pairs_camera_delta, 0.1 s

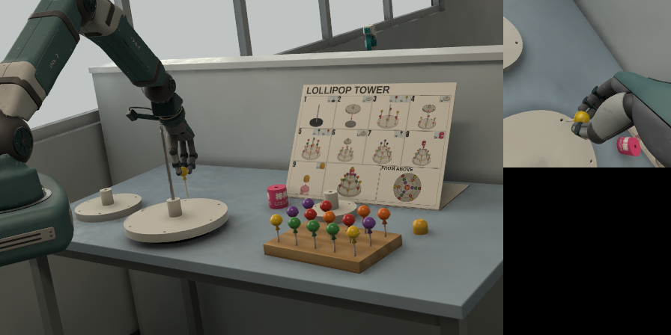R -172 4 1924, 7 99 10, 39 -11 91, 17, tips 16 29 124, 21 61 125, 4 61 125. Base. Camera 598, -13 -96 -26

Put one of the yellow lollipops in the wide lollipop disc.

position x=-4 y=+3 z=+4 rotation rx=-2.3 ry=-1.2 rz=-0.2 grip=-15 thumb thumb_x=+0 thumb_y=+7 thumb_z=-2 index index_x=+0 index_y=-4 index_z=-1 middle middle_x=+0 middle_y=-3 middle_z=-1 | base forward=+0 left=+0 turn_left=+0.0
